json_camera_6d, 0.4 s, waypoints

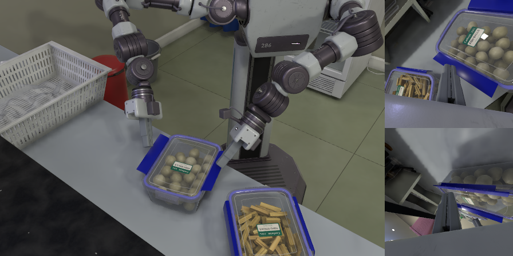R -124 60 1087, 12 98 -14, 57 4 82, 0. L 67 106 1031, -60 79 10, -3 -15 99, 0. Camera 863, 0 -76 -64
{"right": {"position": [-0.124, 0.060, 1.087], "rotation": [-0.814, 0.178, 0.553, 0.568, 0.044, 0.822], "gripper": 0.000}, "left": {"position": [0.067, 0.106, 1.031], "rotation": [-0.798, -0.593, -0.110, -0.025, -0.149, 0.989], "gripper": 0.000}}

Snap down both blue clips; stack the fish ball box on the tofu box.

{"right": {"position": [-0.133, 0.085, 1.112], "rotation": [-0.814, 0.179, 0.553, 0.568, 0.045, 0.822], "gripper": 0.000}, "left": {"position": [0.077, 0.137, 1.052], "rotation": [-0.798, -0.592, -0.109, -0.025, -0.148, 0.989], "gripper": 0.000}}
